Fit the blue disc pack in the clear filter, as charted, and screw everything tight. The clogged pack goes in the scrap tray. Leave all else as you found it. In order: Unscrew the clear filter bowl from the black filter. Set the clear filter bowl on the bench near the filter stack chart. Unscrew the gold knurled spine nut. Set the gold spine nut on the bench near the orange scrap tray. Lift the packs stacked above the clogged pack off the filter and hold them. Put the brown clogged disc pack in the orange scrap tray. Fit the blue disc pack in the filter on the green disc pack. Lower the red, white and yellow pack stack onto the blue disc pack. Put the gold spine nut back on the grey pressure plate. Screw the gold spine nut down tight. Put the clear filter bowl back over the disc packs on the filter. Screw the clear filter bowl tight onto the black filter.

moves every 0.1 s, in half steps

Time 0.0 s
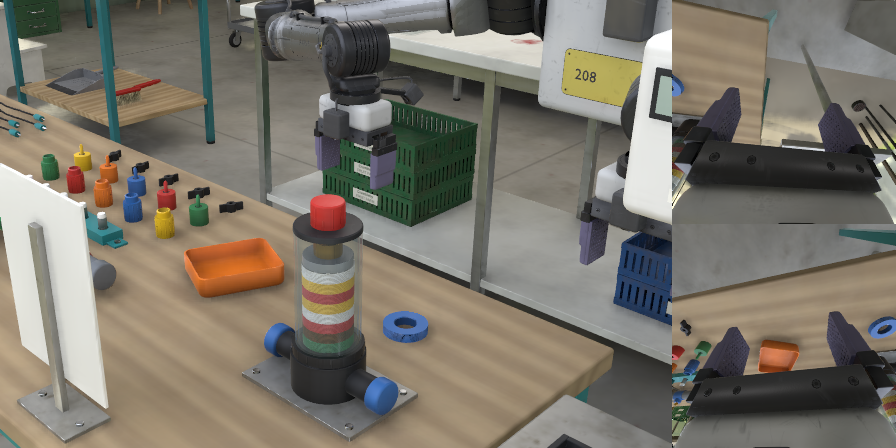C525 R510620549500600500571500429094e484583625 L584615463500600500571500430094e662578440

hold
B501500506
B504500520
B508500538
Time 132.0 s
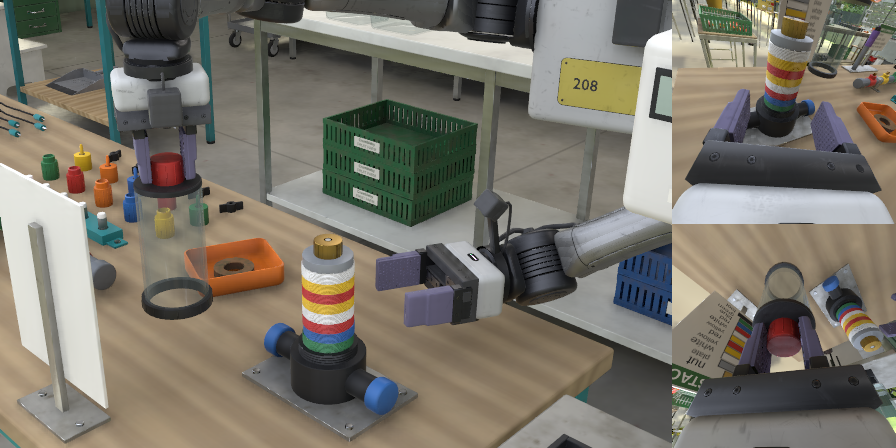C525 R460588475500600500594500533034e482551552 L519622466405500467467500595074e624574455

R558392480500434500500
R558396478500432500500
R561412476500430498500
R566432477500428500500
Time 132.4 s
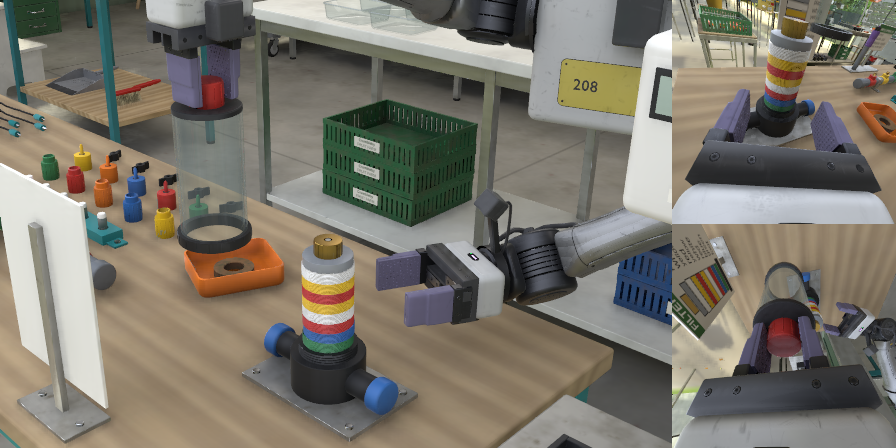C525 R472567470500600500566500575034e488541547 L519621466406500467467500594074e624573455

R566454477500426500500
R564472478500424500500e520484483
R566486477500424500500e518488482
R566494477500424500500e516494482
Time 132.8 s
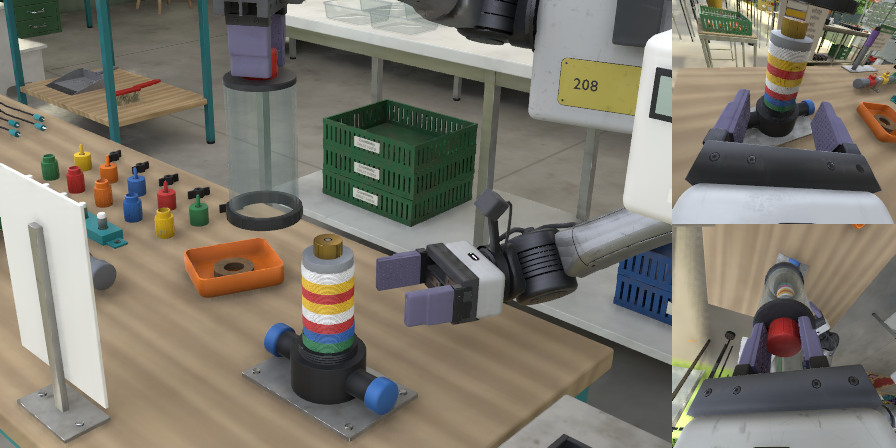C525 R487560465500600500516500599034e493537543 L519621466405500467467500595074e624573455

R566502477500426498500e515500480
R562504478500428498500e515502480
R550504483500442500500e514502482
R535502487500460500500
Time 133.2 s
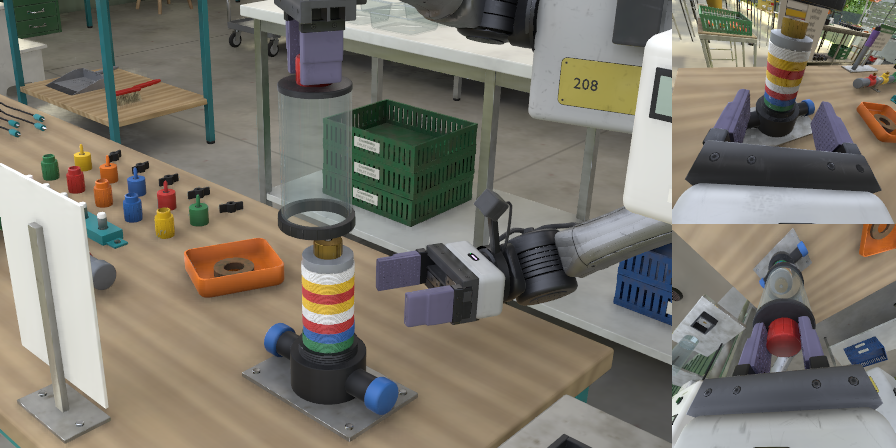C525 R500560461500600500466500594034e496537539 L519622466405500467467500595074e624573455

R517500494500478500500
hold
hold
hold
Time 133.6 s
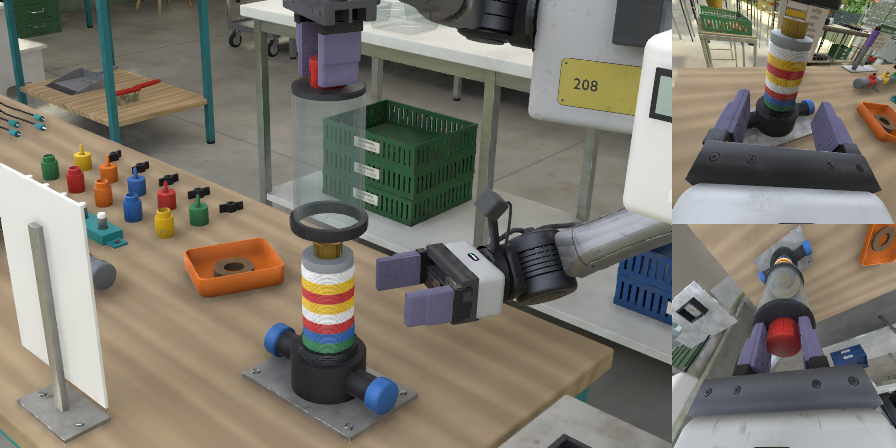C525 R502560460500600500456500590034e497538538 L519621466405500467467500595074e624573455

hold
R500524500
R498550498
R498568500
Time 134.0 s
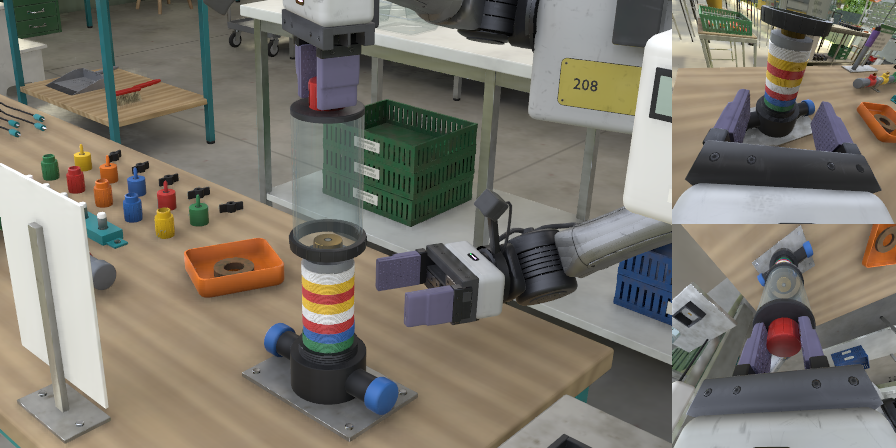C525 R502567460500600500457500590034e495541538 L519621466405500467467500595074e624573455

R500572500
R500576500e483534506
R500576498e487532506
R498570498e488532504
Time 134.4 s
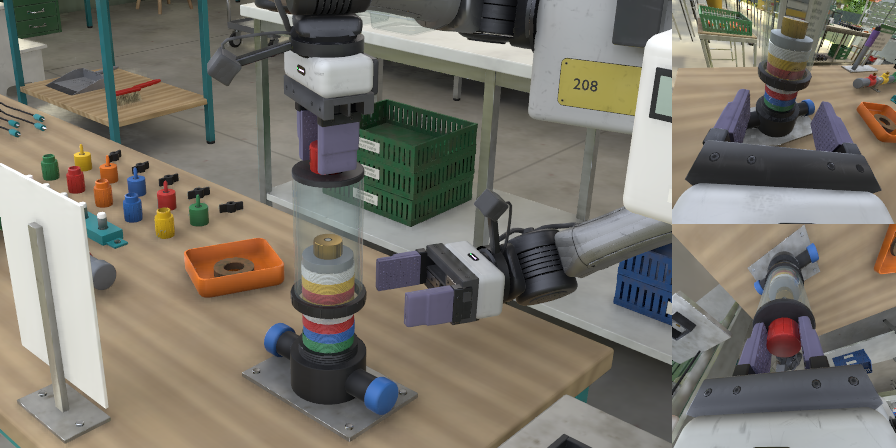C525 R502584460500600500457500590034e492548540 L519622466405500467467500595074e624573455

R498564500e490530501
R500548500
R500530500
R500520500
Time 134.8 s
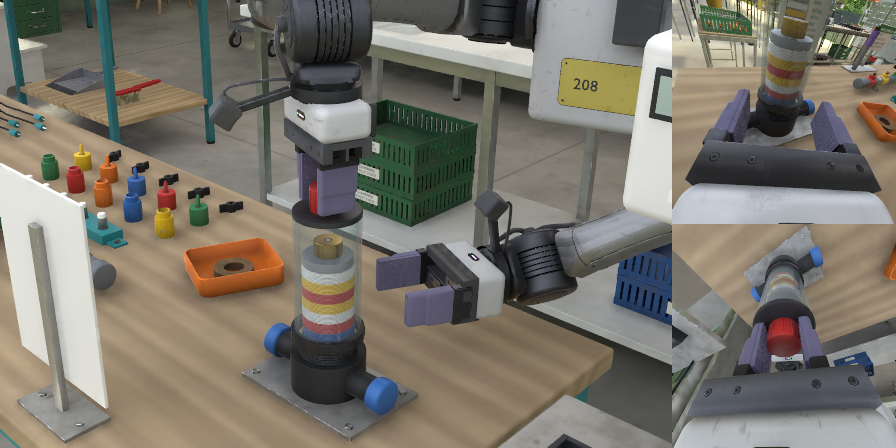C525 R501593460500600500457500590034e490554540 L519621466405500467467500595074e624573455

R500516500
R500510500
hold
hold
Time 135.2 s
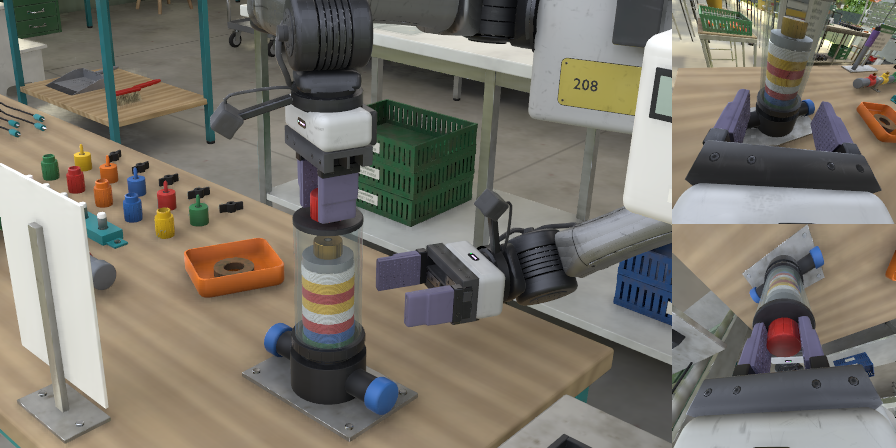C525 R502595460500600500457500590034e490555540 L519621466405500467467500595074e624573455

R500502500500534500500
R500502502500570500500
R500502502500594500500e500492500
R500502500500606500500
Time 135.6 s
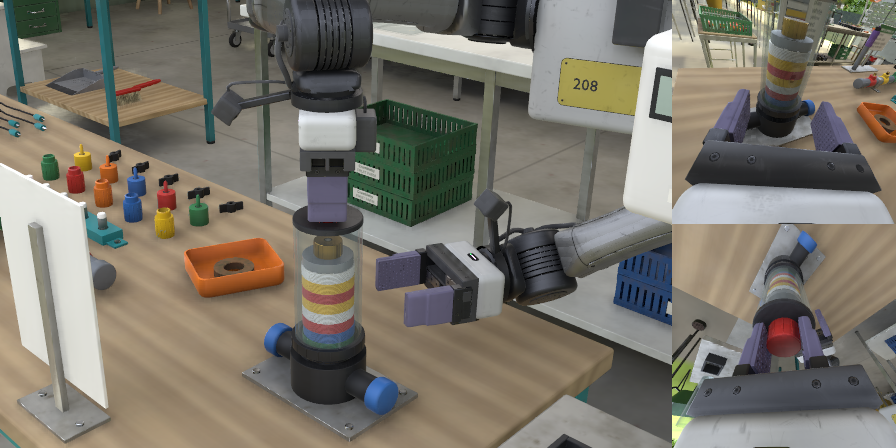C525 R502595460500600500508500600034e489554541 L519621466405500467467500595074e624573455

R500502500500612500500
R500502500500614500500e500496502
R500502500500614500500
R500502500500614500500e502488500
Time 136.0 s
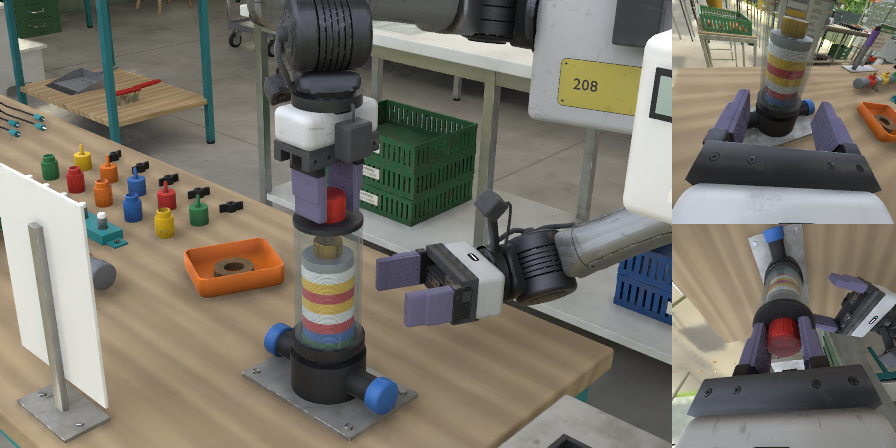C525 R502595460500600500580500560034e490553541 L519622466405500467467500595074e624574455

R500502500500616500500
R500502500500616502500
R500502500500614502500
R500502500500614502500e502492500
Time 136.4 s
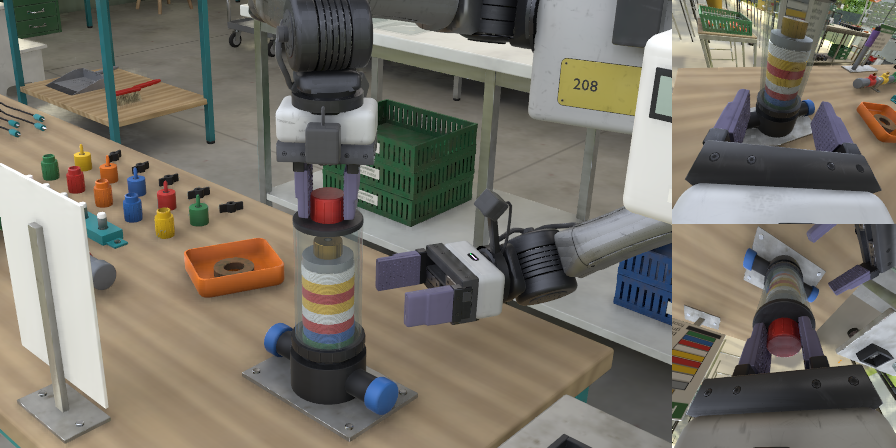C525 R502595460500600500598500479034e490552541 L519621466405500467467500595074e624573455

R500502500500614502500
R500502500500614502500e504488497
R498502500500614500500
R498502500502616500500e504488499
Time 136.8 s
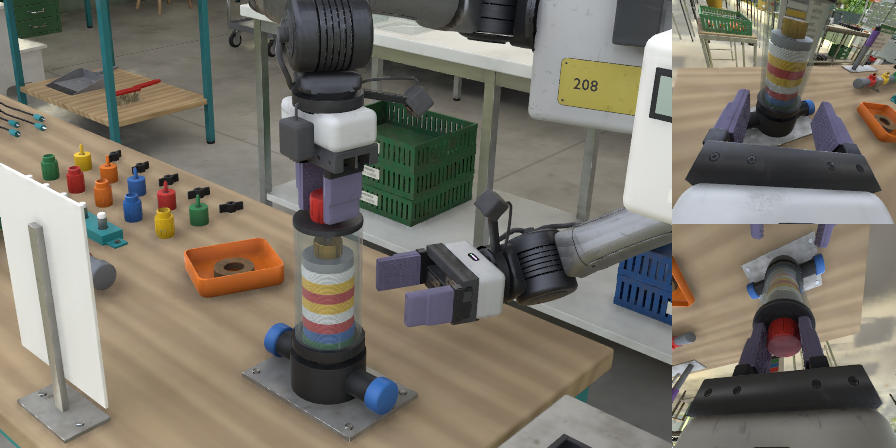C525 R502595460500600500549500413034e490550541 L519621466405500467467500595074e624573455

R498502500502616500500
R498502500502614500500
R498502500502614500500e504490499
R498502500502612500500
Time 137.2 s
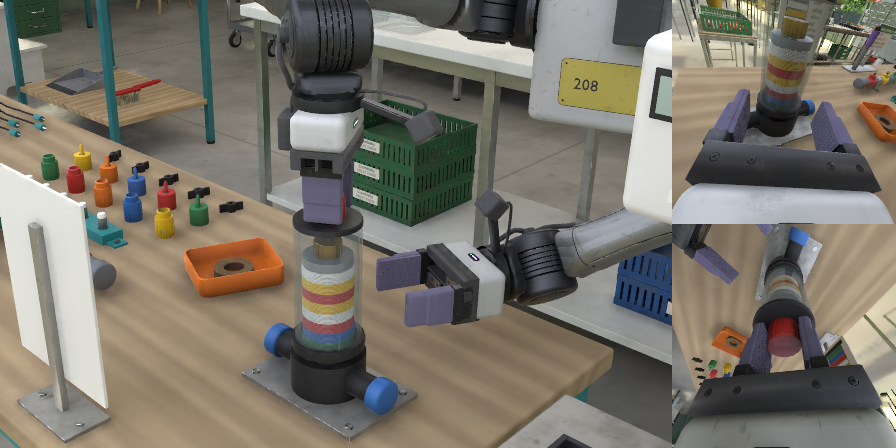C525 R502595460500600500467500406034e491547541 L519621466405500467467500595074e624573455

R498502500502600500500
R498502502502582500500
R498502502502550500500e504492497
hold
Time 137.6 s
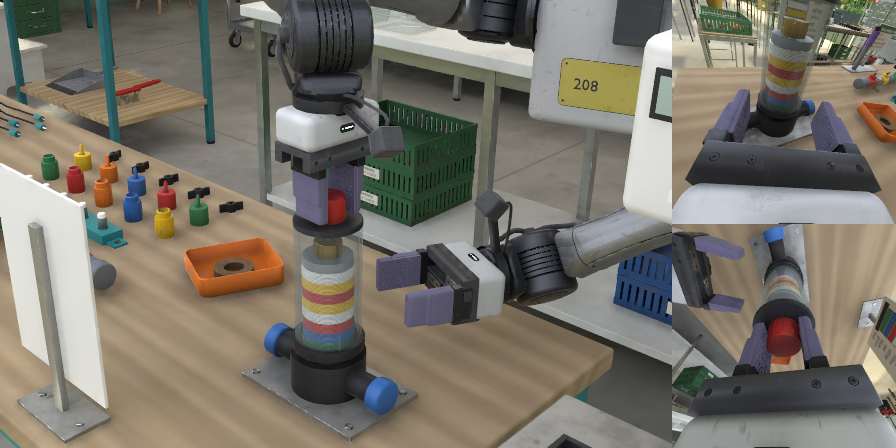C525 R502595460500600500426500433034e491546541 L519621466405500467467500595074e624573455

hold
hold
R500500500500500500500
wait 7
R500500500500500500510
hold
hold
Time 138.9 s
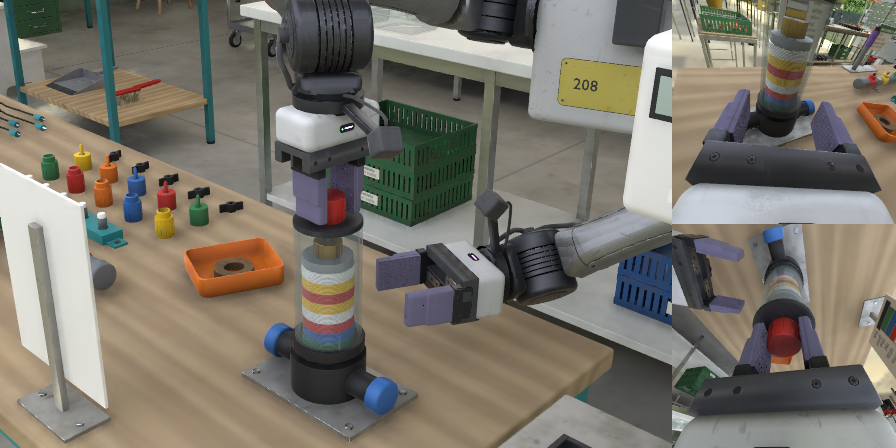C525 R502595460500600500426500433038e491546541 L519621466405500467467500595074e624573455

hold
hold
hold
R500500500500492500500
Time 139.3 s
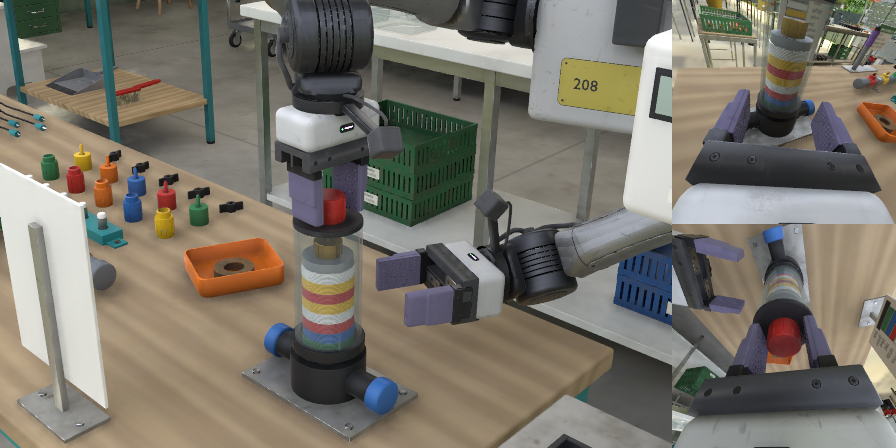C525 R502595460500600500426500433044e491546541 L519621466405500467467500595074e624573455

R500500500502464500500
R498500502502434500500
R498500500500410500500
R500500500500396500500e498506500
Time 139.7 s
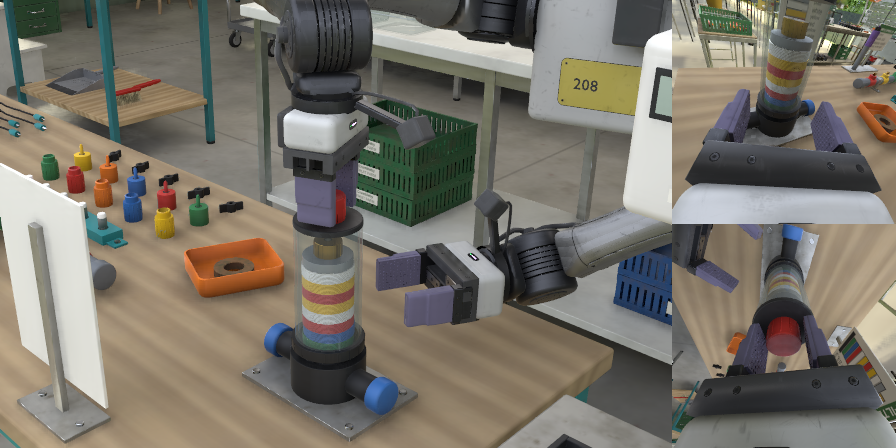C525 R502595460500600500470500405044e491548541 L519621466405500467467500595074e624573455

R500500500500392500500
R502500500500390500500
R500502500500390500500e498508500
R500500500500390500500
